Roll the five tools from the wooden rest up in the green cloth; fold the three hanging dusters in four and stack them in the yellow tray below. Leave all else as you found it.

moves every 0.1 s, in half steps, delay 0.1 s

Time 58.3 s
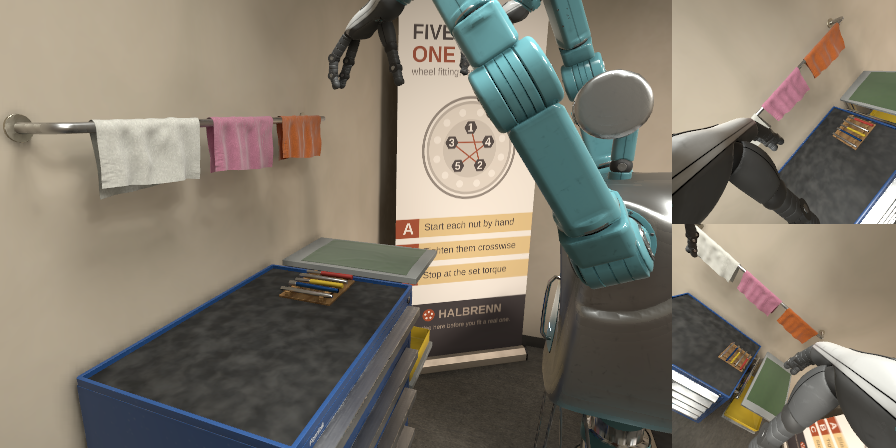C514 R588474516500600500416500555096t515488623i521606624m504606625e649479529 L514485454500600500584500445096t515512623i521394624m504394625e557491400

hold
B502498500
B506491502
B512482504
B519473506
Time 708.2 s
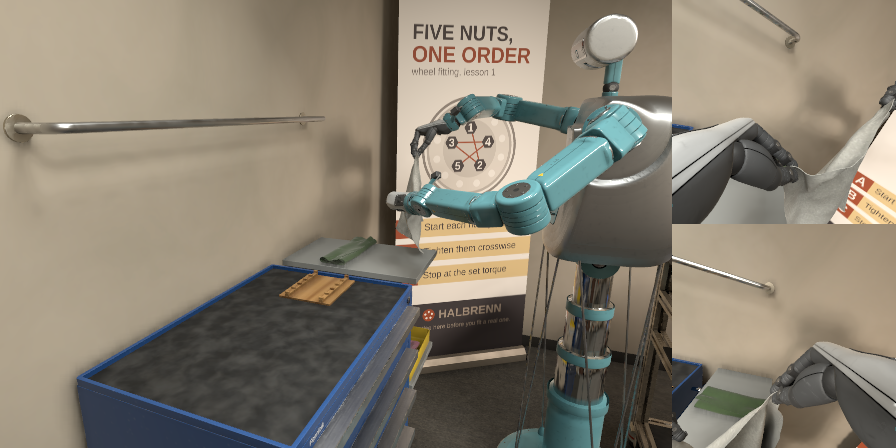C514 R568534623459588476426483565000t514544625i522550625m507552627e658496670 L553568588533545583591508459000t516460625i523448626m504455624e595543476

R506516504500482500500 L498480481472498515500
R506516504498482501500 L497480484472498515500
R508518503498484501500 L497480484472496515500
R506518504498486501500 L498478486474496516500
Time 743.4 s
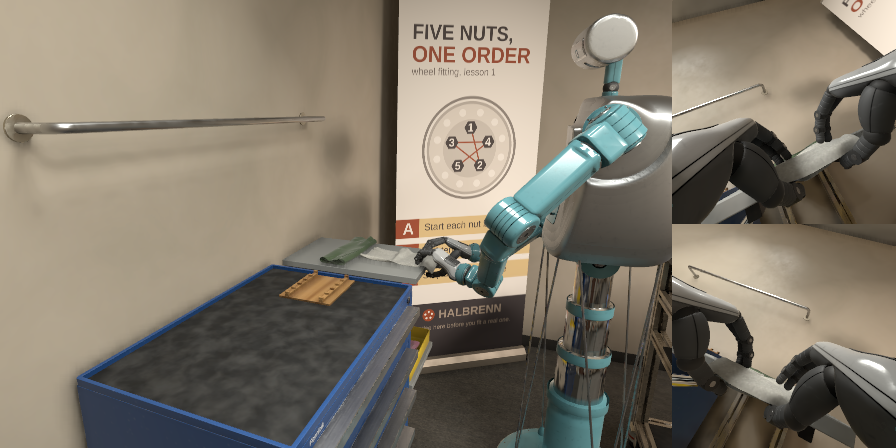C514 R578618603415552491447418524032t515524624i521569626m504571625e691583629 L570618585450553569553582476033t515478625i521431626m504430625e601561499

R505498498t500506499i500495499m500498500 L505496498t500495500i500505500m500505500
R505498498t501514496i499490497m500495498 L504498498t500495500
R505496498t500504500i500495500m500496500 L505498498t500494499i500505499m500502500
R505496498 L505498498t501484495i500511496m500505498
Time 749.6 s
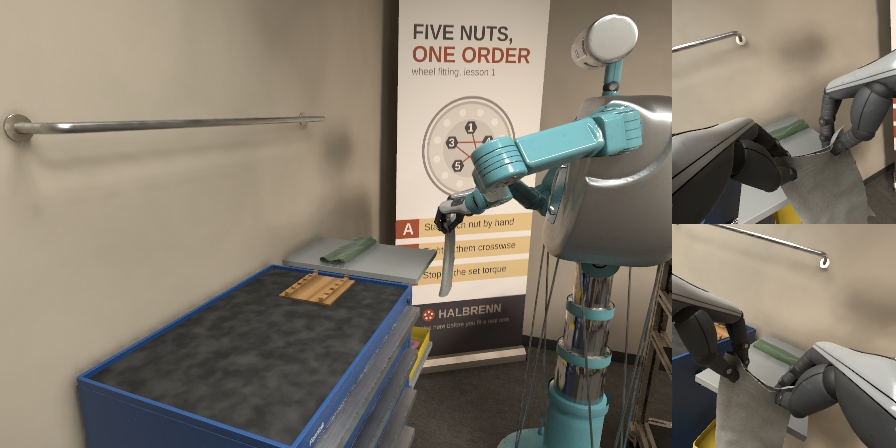C514 R594588600463588470411476540000t511544622i519552625m503554625e690577645 L586588583498588547588524459000t516458624i521446626m504450624e586526486

R502524505 L499526498e503516503
R502516504 L499518498e502510504
hold
hold
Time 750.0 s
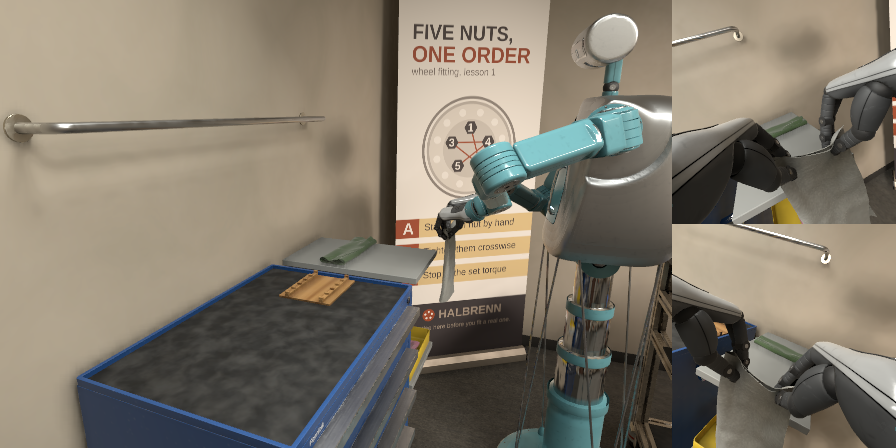C514 R594592601463588470411476540000t511544622i519552625m503554625e692578645 L586592584498588548588524459000t516458624i521446626m504450624e586529487

R499502503
hold
hold
hold
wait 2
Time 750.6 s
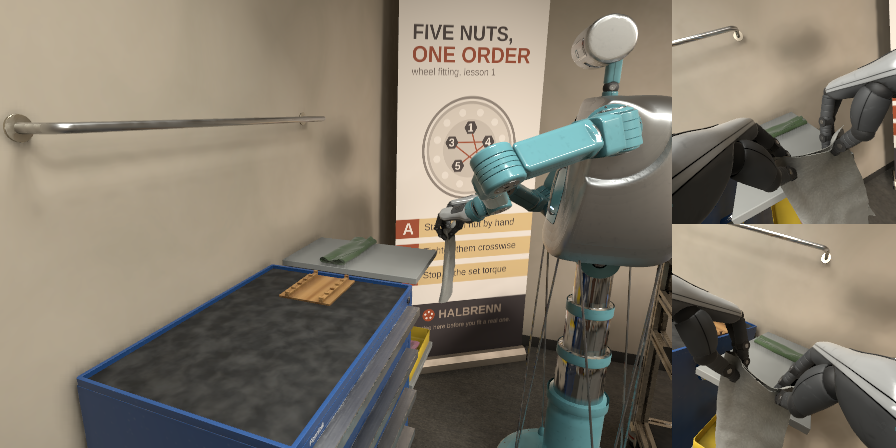C514 R594592601463588470411476540000t511544622i519552625m503554625e692578644 L586592584498588548588524459000t516458624i521446626m504450624e586529487

hold
R501504502501500502500 L498504496501498502500
R499506503 L499506498
R499506503
L497504499500498500500
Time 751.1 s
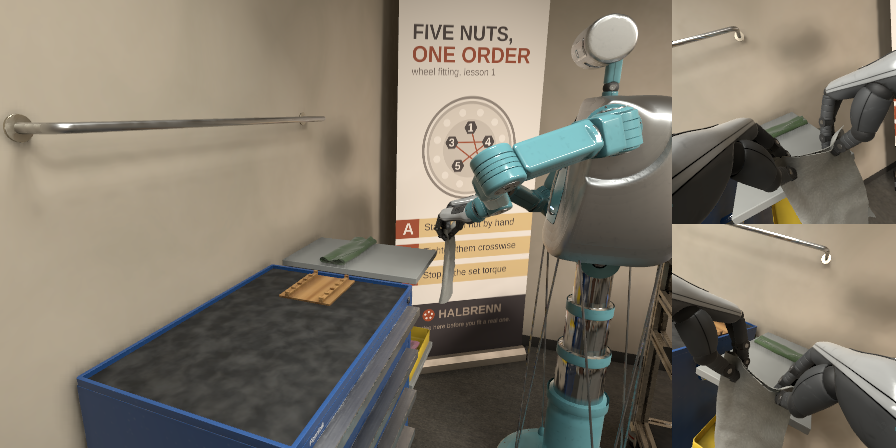C514 R594593601463588471411476540000t511544622i519552625m503554625e692578644 L586592584497588548588525460000t516458624i521446626m504450624e586529487

hold
hold
hold
Le507514490
Le518538477
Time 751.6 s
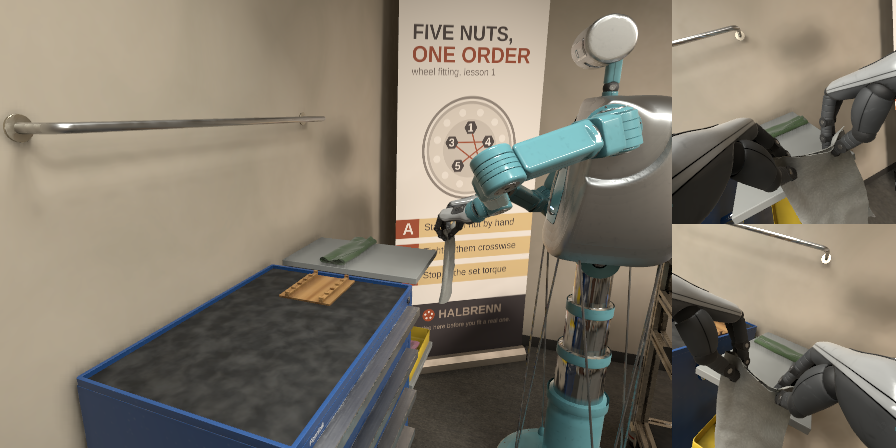C514 R594593601463588471411476540000t511544622i519552625m503554625e692578644 L586592584497588548589524461000t516458624i521446626m504450624e587530487

L499502498e529556467
Le536564468
Le538562472
Le539562476
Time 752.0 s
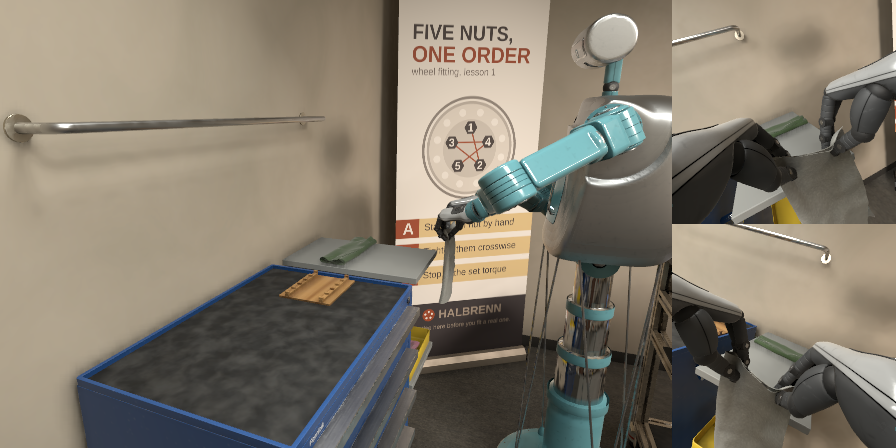C514 R594593601463588471412476540000t511544622i519552625m503554625e692578644 L586592584497588548589524460000t516458624i521446626m504450624e593542481

Le544560480
Le547560483
Le551560488
Le553560491
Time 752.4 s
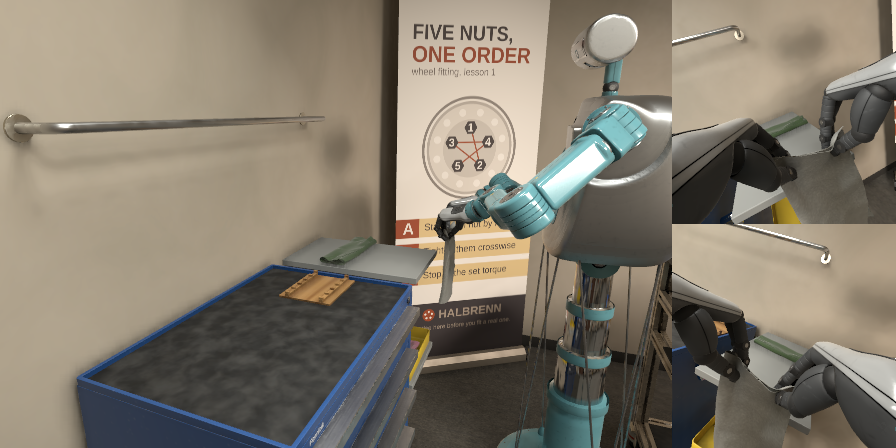C514 R594593601462588471412476540000t511544622i519552625m503554625e692578644 L586592584497588548589524460000t516458624i521446626m504450624e602554478

Le557558496
Le560558501
Le564558506
Le567556512
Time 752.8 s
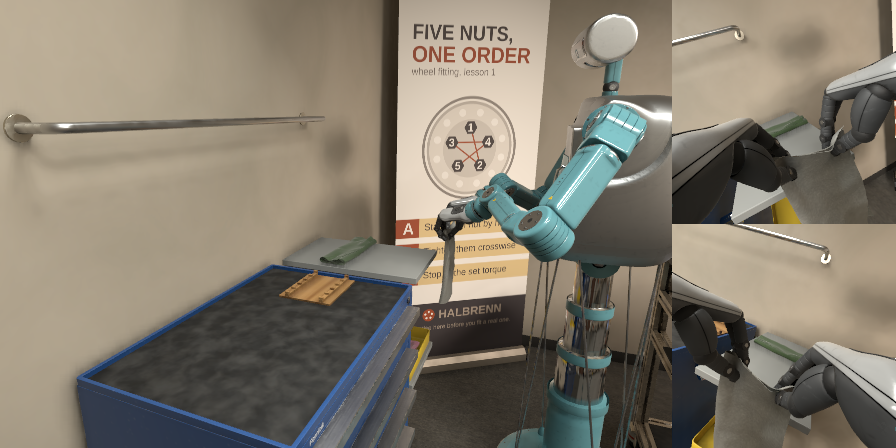C514 R594593601463588471412476540000t511544622i519552625m503554625e692578644 L586592584497588548589524460000t516458624i521446626m504450624e614566478

Le572554518
Le575552525
Le577548533
Le565538532
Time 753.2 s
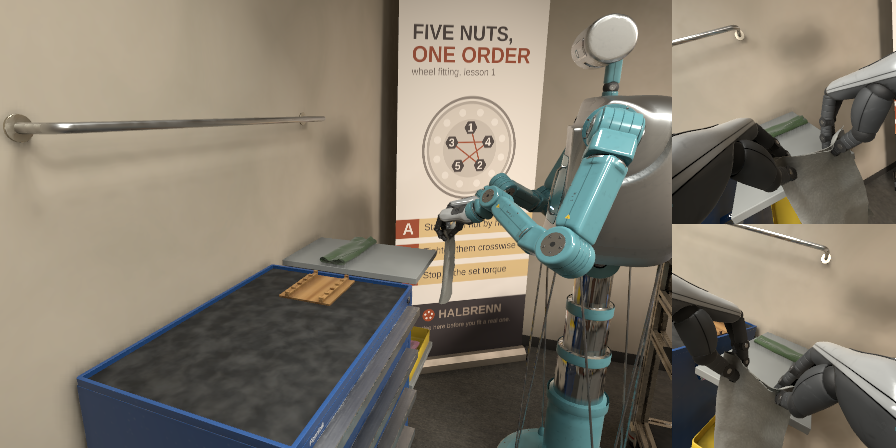C514 R594593601463588471412476540000t511544622i519552625m503554625e692578644 L586593584497588548589524461000t516458624i521446626m504450624e630577483

hold
Li498521490
hold
hold
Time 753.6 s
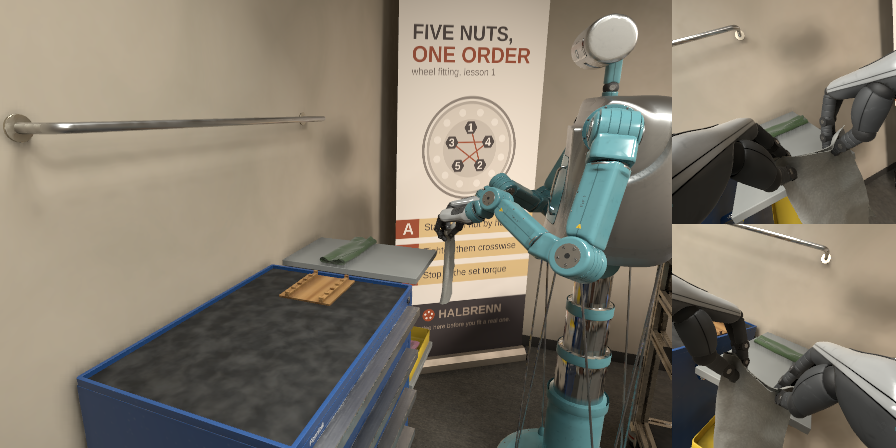C514 R594593601463588471412476540000t511544622i519552625m503554625e692578644 L586593583497588548589524461000t517458624i523446626m504451624e634580485

Li496521491
L500500500i496520491
R500506500e505510491 L500504500e506508504
R500514500e510524482 L500514500t502475488i496520490e512520508
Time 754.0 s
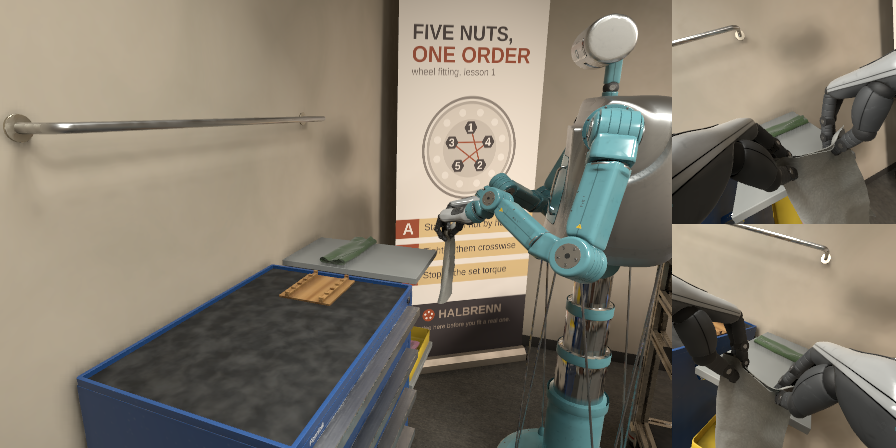C514 R594593601462588471412476540000t511544622i519552625m503554625e692579644 L586593584497588548589525461000t516458624i522447626m504451623e635580486

R501524502e510536478 L500524500t502475488i497521490e512530508
R501532502e510546478 L500532500e510540507
R500542500e510552478 L500542500e510546507
R500550500e512554477 L500548500e511548506
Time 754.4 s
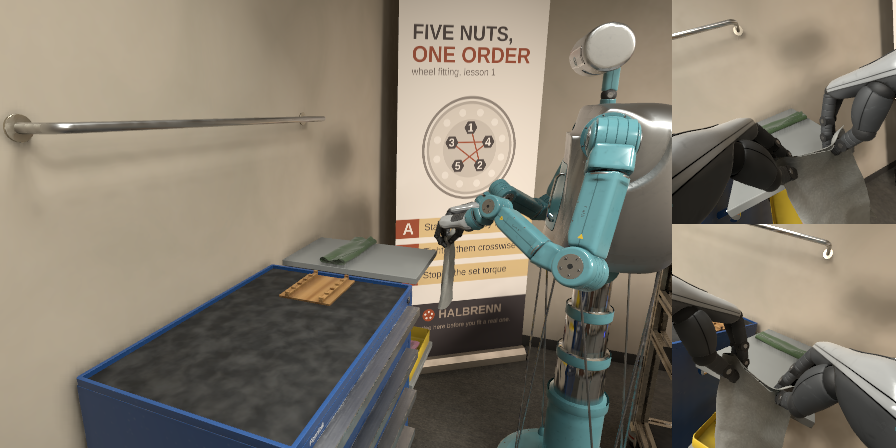C514 R594600601463588471412476540000t511544622i519552625m503554625e694588639 L586600583497588548589524461000t517458624i523447626m504451623e638588487

R501554502e512552479 L500552500e513548505
R501548502e508550483 L500548500e508546503
R500546500e507550486 L500546500e504546505
R500544500e505548487 L498542501e504546505
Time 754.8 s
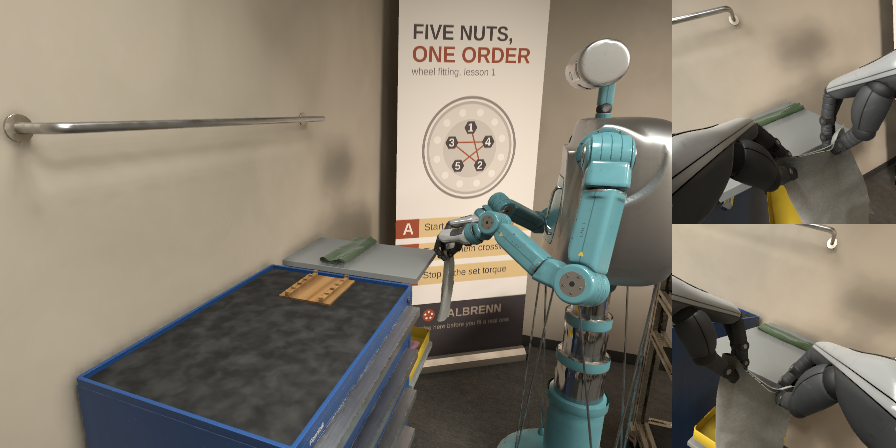C514 R594611601463588471412476540000t511544622i519552625m503554625e696599635 L586611583497588548589524461000t517458624i523447626m504451623e640598488

R501540502e504548489 L498538501e502544504
R501538502e502546490 L500538500e502544504
R500544500e504548489 L500542500e503544503
R500544500e504548489 L500542500e502544504
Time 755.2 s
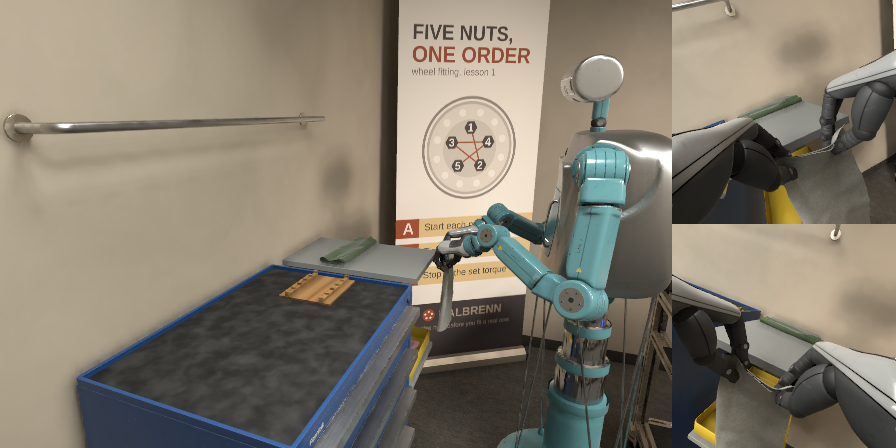C514 R594620601463588471412476540000t511544622i519552625m503554625e697609633 L586620583497588548589524461000t517458624i523447626m504451623e641608489

R501542502e504548489 L500542500e502544504
R501540502e502546490 L500540500e502544504
R500538500e500546491 L500538500e500544504
R500540500e502546490 L500540500e502544504
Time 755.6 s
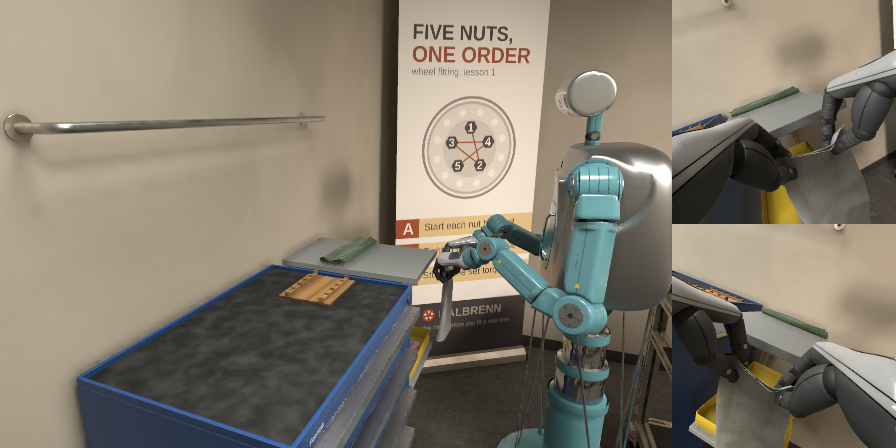C514 R594629601462588471412476540000t511544622i519552625m503554625e697619631 L586629583497588548589524461000t517458624i523447626m504451623e642618490

R501544502e504546489 L498542501e502544505
R501544502e504546489 L498542501e502544505
R501542502e503546488 L500540500500500500500e502544504
R500542500e501546488 L500540500e502544504
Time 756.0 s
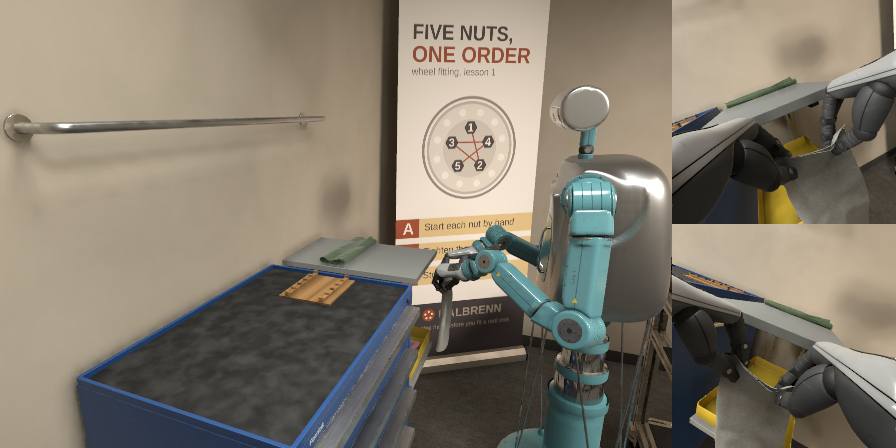C514 R594638601463588471412476540000t511544622i519552625m503554625e698629628 L586639583497588548589524461000t517458624i523447626m504451623e643627491

R500540500e502546490 L500538500e502544504
R501540502e501546488 L500538500e502544504
R501542502e503546488 L501540502e504544505
R501540502e502546486 L500540500e504544505
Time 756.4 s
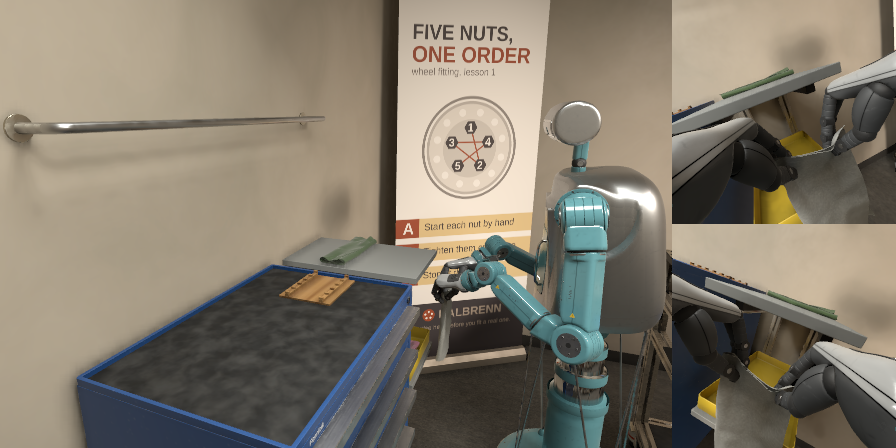C514 R594648601463588471412476540000t511544622i519552625m503554625e698639626 L586648583497588547589524461000t517458624i523447626m504451623e644637492

R501540502e503546483 L500540500e504544505
R501538502e503546481 L500536500e505544506
R500530500e499544483 L498528501e502544510
R501518502e499532483 L498518501e503534507
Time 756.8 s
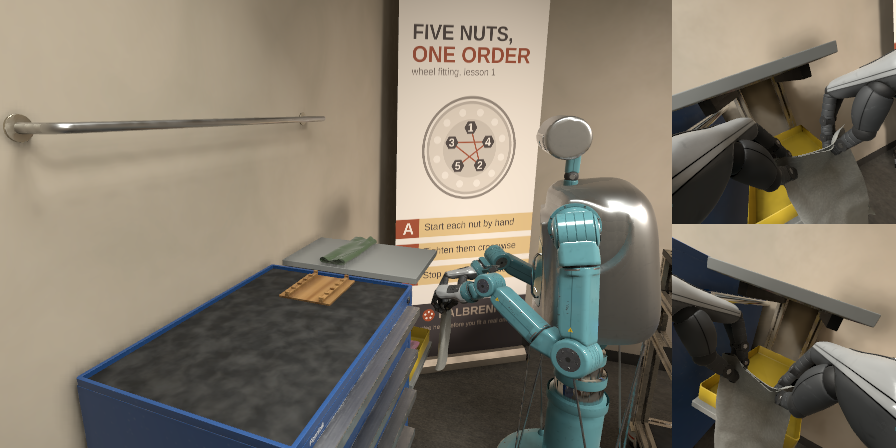C514 R594655600463588471412476540000t511544622i519552625m503554625e699648622 L586655583497588547589524461000t517458624i523447626m504451623e646646493

R501510502e503516481 Le505518506
hold
R501500502
hold
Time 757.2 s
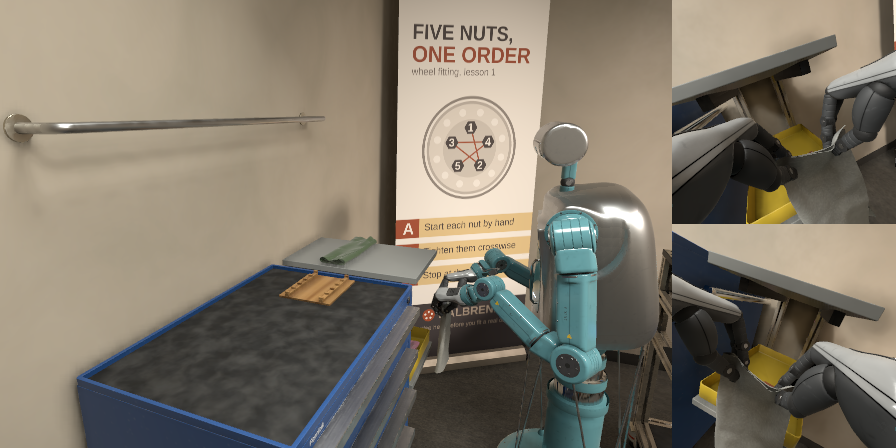C514 R594656601462588471412475540000t511544622i519552625m503554625e699650620 L586656583497588547589524461000t517458624i523447626m504451623e646648495

hold
hold
hold
hold
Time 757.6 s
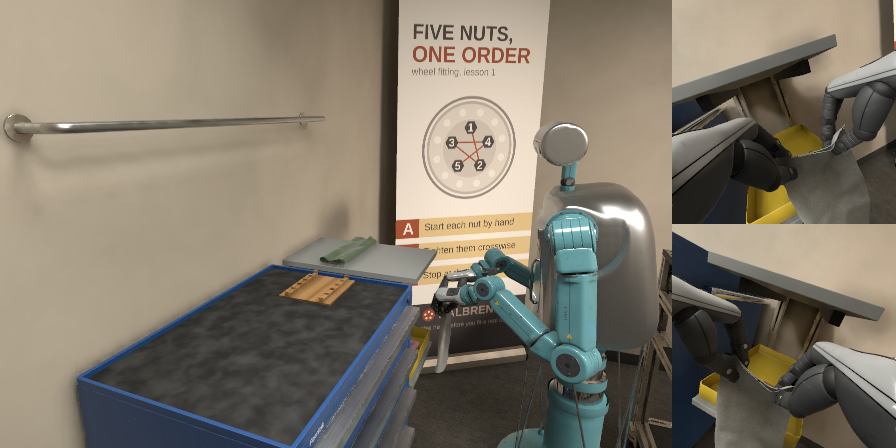C514 R594656601462588471412476540000t511544622i519552625m503554625e699650620 L586656583497588547589524461000t517458624i523447626m504451623e646648495

hold
hold
hold
hold
hold
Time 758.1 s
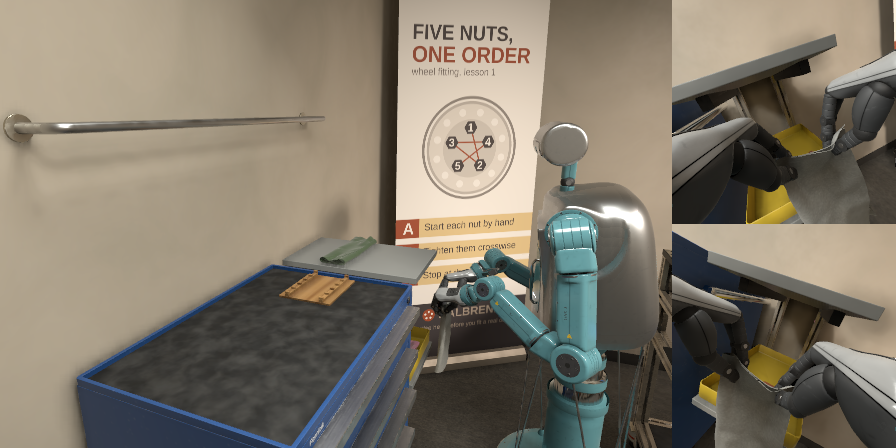C514 R594656601462588471412476540000t511544622i519552625m503554625e699650620 L586657583497588547589524461000t517458624i523447626m504451623e646648495

hold
R499500503501502502500 L498500501503500501500
R495502504e496500515 L495500504
R489502505501500502500e490500526 L490500507502500504500
R486502508502500504500e487500530 L484500509502502505500
R480502509502500505500e486500528 L481500511502502505500
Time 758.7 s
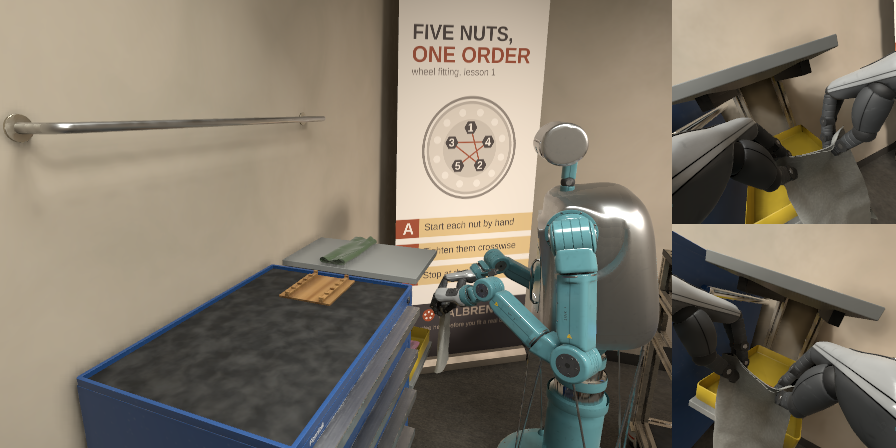C514 R592657601461588472412474540000t511544622i519552625m503554625e697650624 L585657584495587548588526461000t517458624i523447626m504451623e646648495

R476504511503500507500e485500529 L477500513503500507500
R471502513503500507500e480498533 L472502517504500509500
R469504514503500507500e477496541 L471502518504500509500
R467504515502500510500e475494542 L469502518506500508500
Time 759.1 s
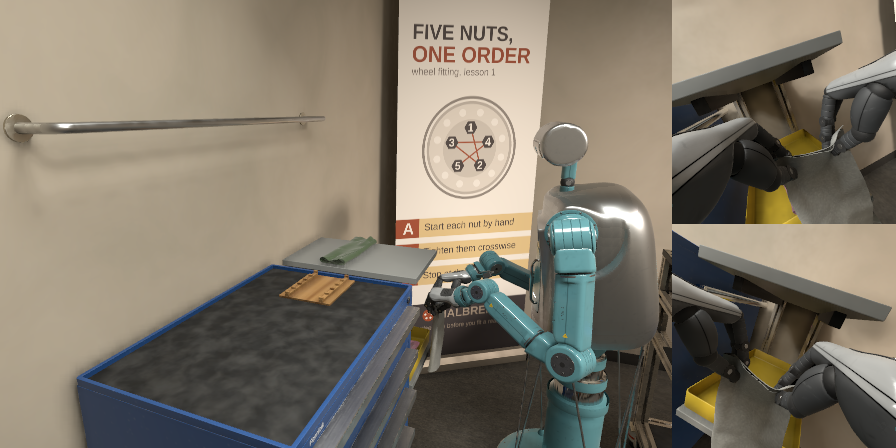C514 R587657604457586474414469540000t511544622i519552625m503554625e693650631 L579657587491586550587531461000t517458624i523447626m504451623e642649497

R469506514502498510500e480494529 L471504518506502508500
R469504514503500507500e483496512 L471504518503502507500
R471504513503500507500e484496507 L470504516503500507500
R470504511503500507500e480496518 L472504515503500507500
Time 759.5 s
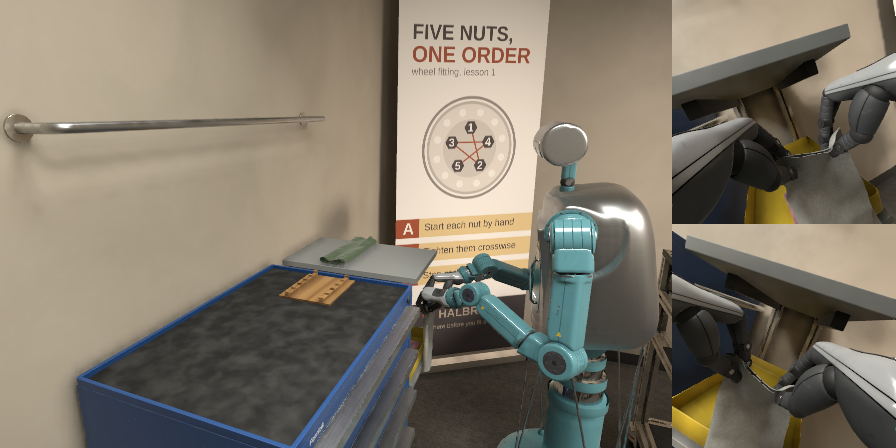C514 R580658607452584476416463539000t511544622i519552625m503554625e689649635 L573658591487584553584537461000t517458624i523447626m504451623e638649499

R471504513503500507500e477492526 L471504513503500507500
R471504513502500505500e479494521 L471504513503500507500
R473506512502500505500e483496510 L473504512502500505500
R473506512502500505500 L473504512502500505500
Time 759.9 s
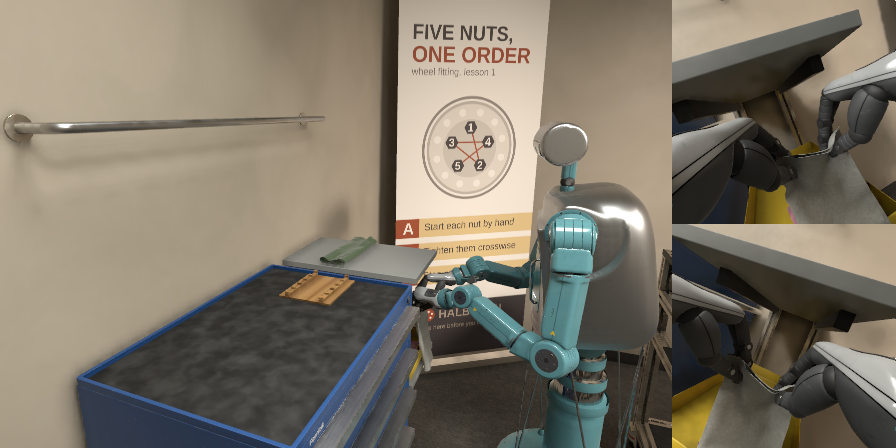C514 R573659610448582477417458538000t511544622i519552625m503554625e684648639 L566659594483582555582542462000t517458624i523447626m504451623e635649501

R473504512502500505500 L473504512502498505500
R473504512502500504500 L473506512502498505500
R474504512502500504500 L474506512502500504500e476496504
R474506512502500504500 L474506512e468494497
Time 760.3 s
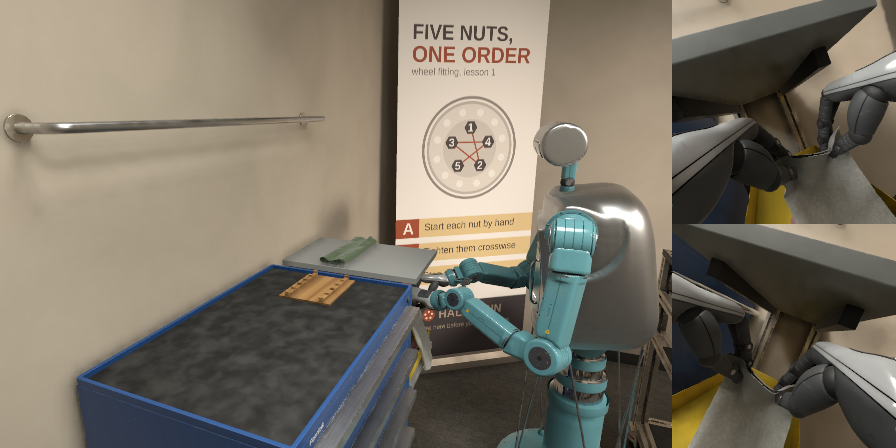C514 R568660613445581479419455537000t511544622i519552625m503554625e681647639 L560660597479580556581546464000t517458624i523447626m504451623e631649503

R476504511502500504500 L474504510502500504500e469494499
R476504511 L476504511
R476506511501500502500 L476506511501500502500
R474506512502500504500 L476504511501500502500
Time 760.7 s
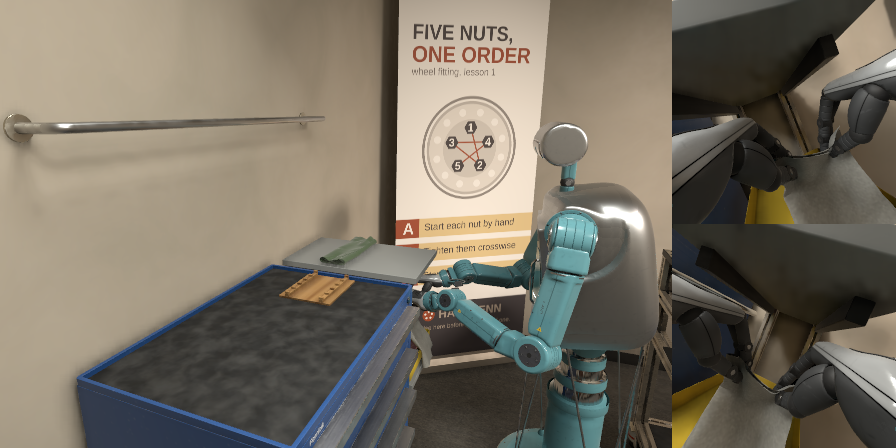C514 R562661615444580480420453537000t511544622i519552625m503554625e677646640 L555661599478580556580548464000t517458624i523447626m504451623e625648504

R476506511 L476506511501500502500
R476504511 L476504511
R476504511501500502500 L476506511501500502500
R476506511 L476506511
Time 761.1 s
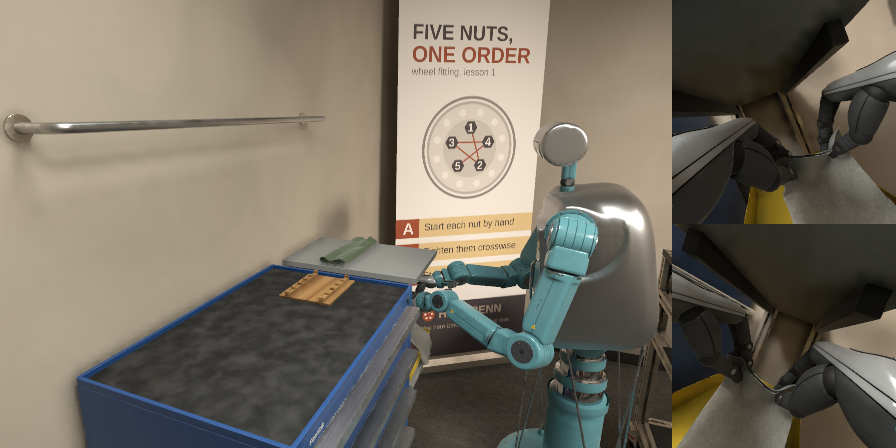C514 R557662617443579480420451536000t511544622i519552625m503554625e673645640 L550662601477579557580549464000t517458624i523447626m504451623e621647507

R477506513 L478506510501500502500
R477506513 L478506510
R478508510 L478506510
R480508509 L478508510
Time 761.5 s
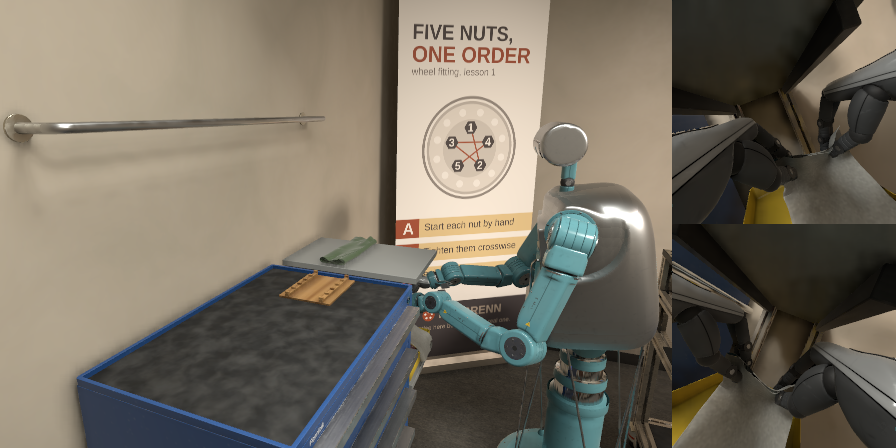C514 R552664620442579480421451536000t511544622i519552625m503554625e669644640 L545663604477579557579550464000t517458624i523447626m504451623e618646510

R480508509 L480508509499500498500
R480506509499500498500 L480508509
R480506509 L480508509498500496500
R482508508498500496500 L480508509
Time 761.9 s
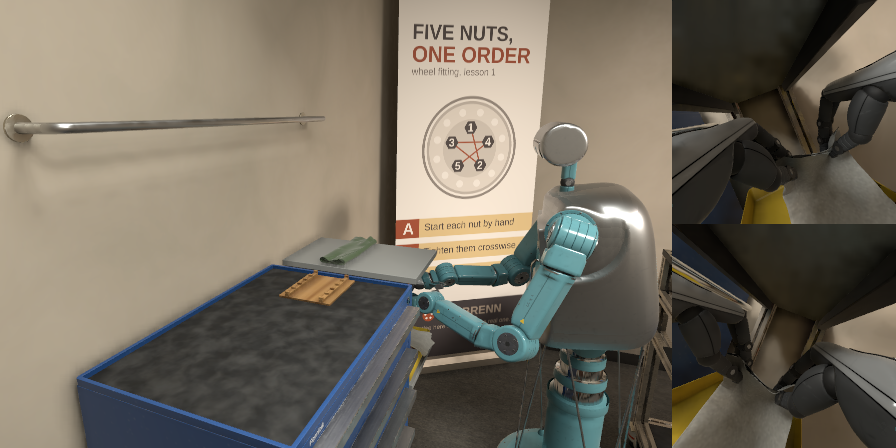C514 R548665622443579480420452536000t511544622i519552625m503554625e665642640 L541665606478579557580549464000t517458624i523447626m504451623e614644512

R482508508 L479508507
R482508508499500498500 L482506508499500498500
R484506507499500498500 L485506507
R487506506 L487504506499500498500
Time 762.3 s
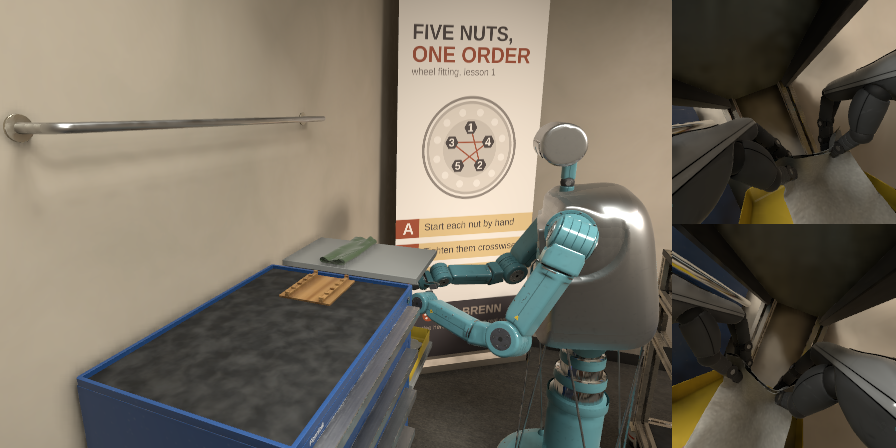C514 R544667623444580479419453537000t511544622i519552625m503554625e661640640 L537667607479580556580547463000t517458624i523447626m504451623e610643514

R489504505 L489506505
R493504503499500498500
R495502502 L496502502
hold
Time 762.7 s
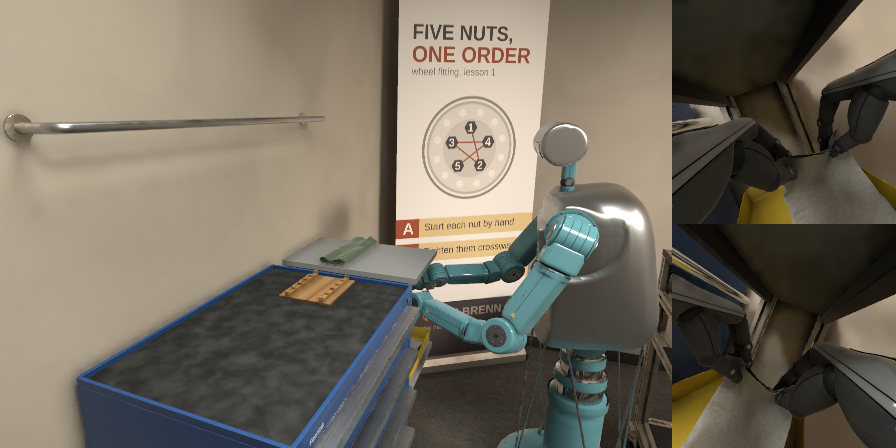C514 R542668624445581479419455537000t511544622i519552625m503554625e659639641 L535668608480580556581546463000t517458624i523447626m504451623e609642515

L498500501
hold
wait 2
R500502500 L500502500499500498500
R502504499 L502504499
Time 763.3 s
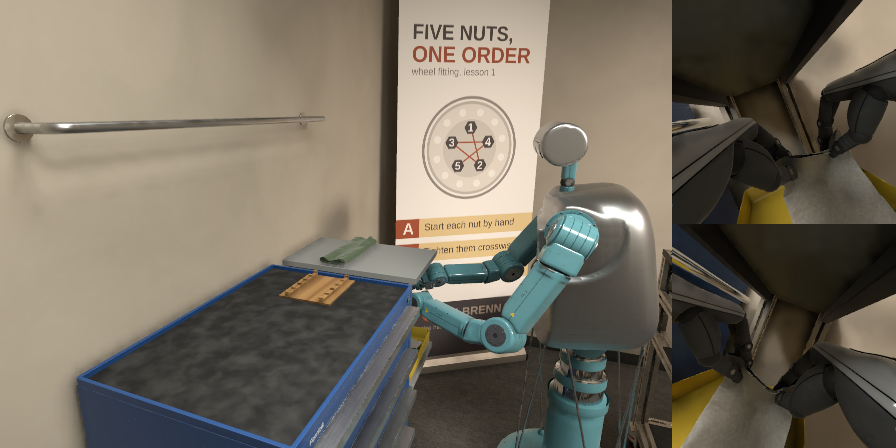C514 R542668624445581479419455537000t511544622i519552625m503554625e659639640 L535668608480580556581546463000t517458624i523447626m504451623e609642516

R502506499497500499500 L502506499498498496500
R501508497497500497500 L502510499498498496500
R504510498498500495500 L504512498498500495500
R506512495498500495500 L506514495497500493500
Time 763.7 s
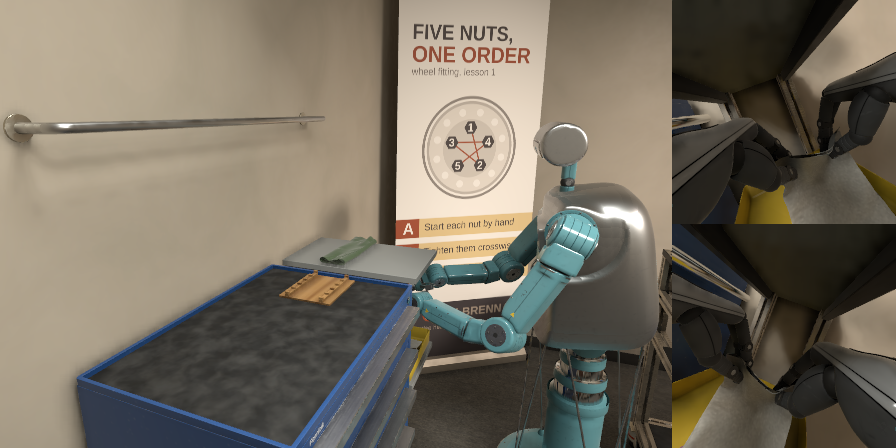C514 R542670624447582478418457537000t511544622i519552625m503554625e659639640 L535670608482582555582543463000t517458624i523447626m504451623e609642516

R511512495498500495500 L510514493497500493500
R515514493497500493500 L515514495497500493500
R519512494497500493500e508500512 L519512494497500493500
R521512493497500493500 L519510494497500493500
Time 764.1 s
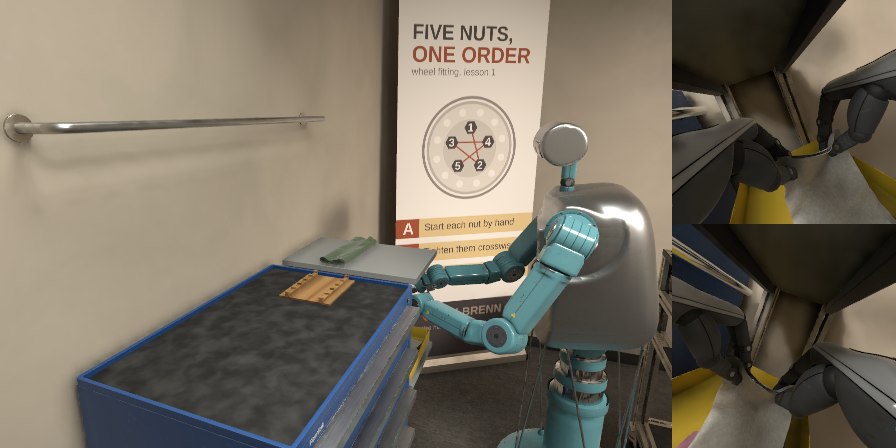C514 R545673622451584476416462538000t511544622i519552625m503554625e661639641 L538673607486584553585538462000t517458624i523447626m504451623e610642515

R521510493497500493500 L521510493497500493500
R523510492496500491500 L523510492497500493500
R523510492497500493500 L523510492497500493500
R523510492497500493500 L523510492497500493500
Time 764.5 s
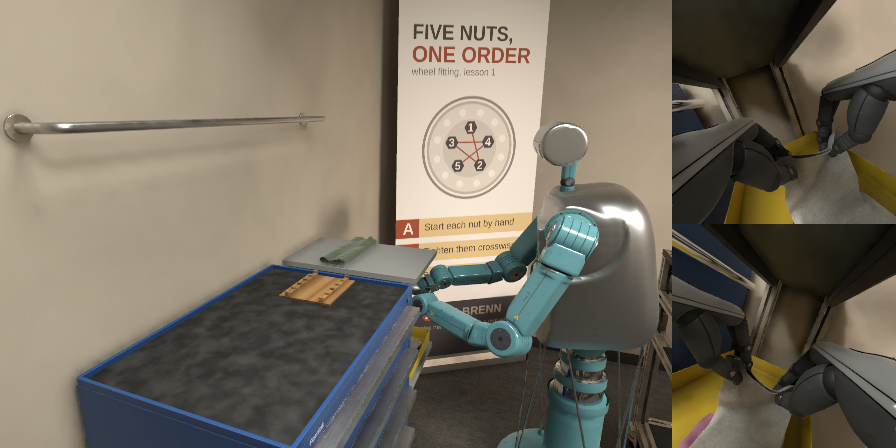C514 R550675621455585474414467540000t511544622i519552625m503554625e663640643 L543675605491586551586532461000t517458624i523447626m504451623e612644513

R523512492497500493500 L524510494497500493500
R524512494497500493500 L524510494497500493500
R522510495498498495500 L520510495497500493500
R517510494498500495500 L517512494498500495500
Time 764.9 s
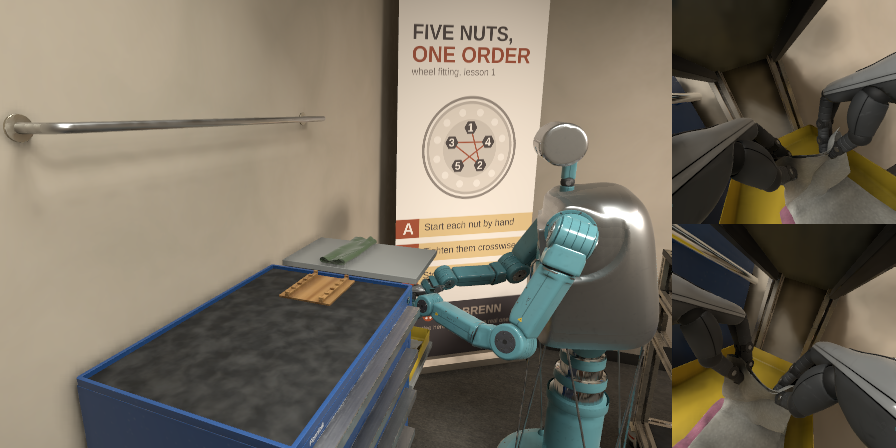C514 R555677619459587472413472540000t511544622i519552625m503554625e666641643 L548677604495587549588527461000t517458624i523447626m504451623e615645512

R513508494498500495500 L515508495498500496500
R511506495 L513506494498500496500
R508504499499500498500 L507504497
R506504499499500498500 L505504498499500498500
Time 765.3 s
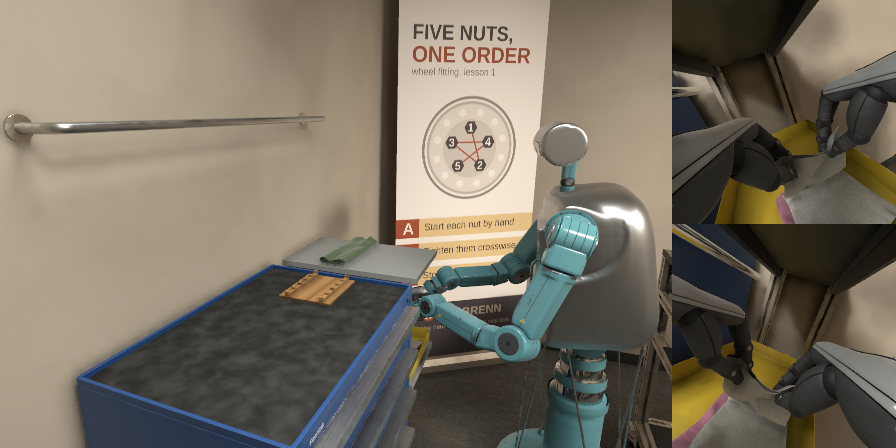C514 R558679618462588471412475540000t511544622i519552625m503554625e668642643 L551679603497588548589524460000t517458624i523447626m504451623e616645511

hold
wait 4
R502500499 L501500502
R504502498 L503502501
R506504499501500502500 L506504499501500502500
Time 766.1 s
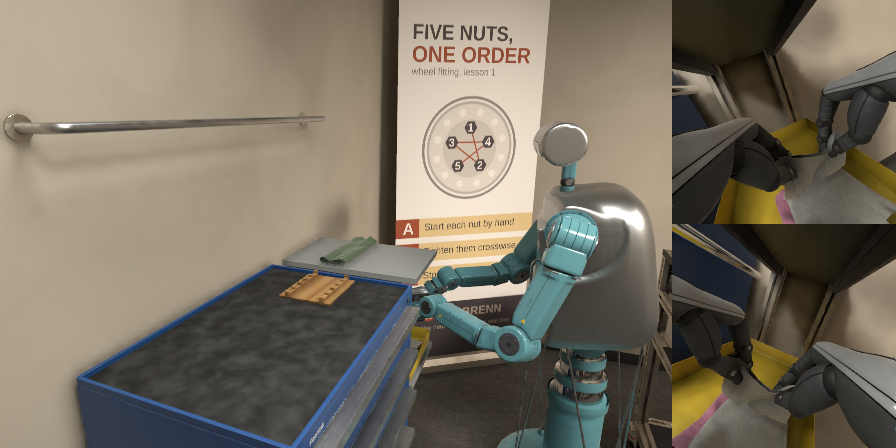C514 R558679618462588470412475540000t511544622i519552625m503554625e668642643 L551679603498588548589524460000t517458624i523447626m504451623e617645511

R506506499 L508506499502500504500
R510510498502500504500 L510508498502500504500
R513512499504500505500 L512510497502500505500
R514512498504500505500 L514514498502500505500
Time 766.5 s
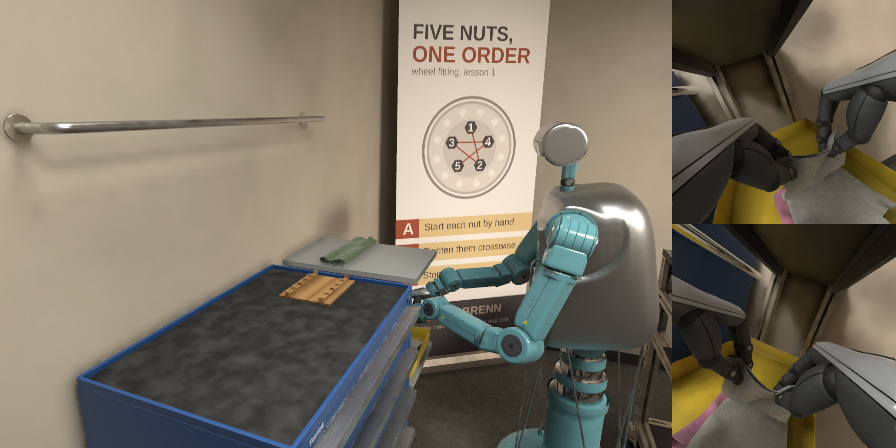C514 R560681618460587471412473540000t511544622i519552625m503554625e671643643 L553680602496587548588526461000t517458624i523447626m504451623e620646510

R516512497502500505500 L516514497502500505500
R516514497502500505500 L516516497502500505500
R516516497502500505500 L514514498503500507500
R514514496502500505500 L514516498502500505500
